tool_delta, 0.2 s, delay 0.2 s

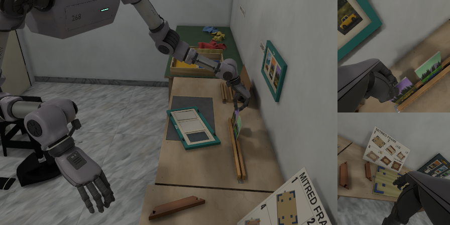R -203 577 529, 0 100 0, 86 0 -52, 96, tips 15 -12 123, 26 105 124, 5 106 125, -16 106 122, -40 102 103. L 354 735 1226, -18 98 1, -97 -17 16, 0, tips 15 -39 124, 21 -54 125, 5 -53 125, -11 -40 63, -27 -37 57. Base. Camera 849, 0 53 85, 100 0 0

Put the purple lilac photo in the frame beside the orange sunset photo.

R500500500t500500500 L509532460502499499500t502486495i499506498m500505497r500500496l500500497 B500500500
